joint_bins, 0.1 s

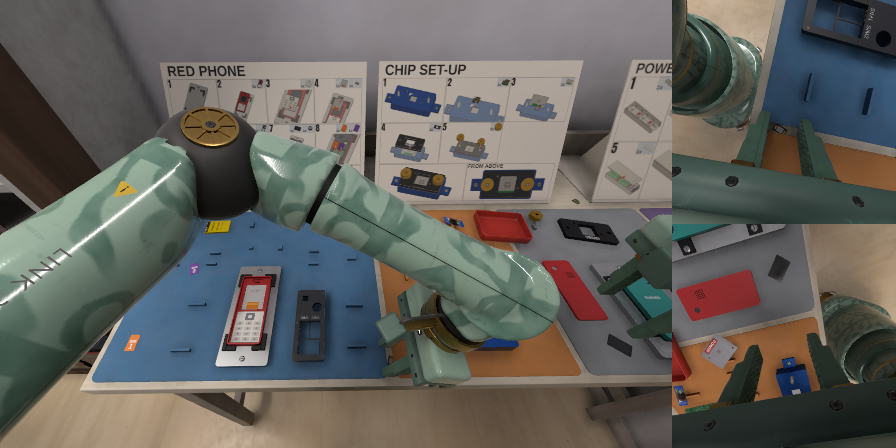R joints 89 93 -72 136 -123 115 95, 331 -378 114, 1 0 -100, -100 0 -1, 48. L joints 106 -21 -109 91 139 -110 55, 301 -80 18, -1 39 -92, 100 2 0, 30. Torso joints 266. Base. Head 0 48. Camera 175 0 447, 67 0 -74, 0 -100 0

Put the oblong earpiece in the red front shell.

128 128 128 128 128 128 128 112 128 127 128 129 128 129 130 70 128 128 128 128 128 128
